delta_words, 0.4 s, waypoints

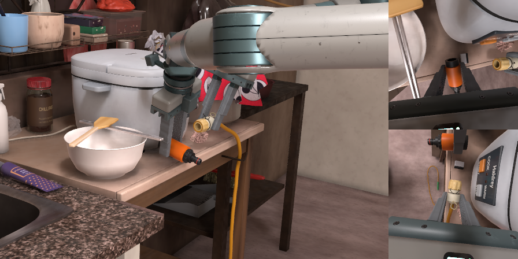R 57 384 1421, -32 94 -8, -78 -22 58, 32. L -35 411 1295, -7 93 36, 54 -26 80, 38. Camera 457, 1 27 96, 100 -5 0

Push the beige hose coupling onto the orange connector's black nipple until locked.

R near 1 tipaway 0 close 32 L right 3 up 5 away 8 tipaway 12 ccw 40 tipright 15 close 10
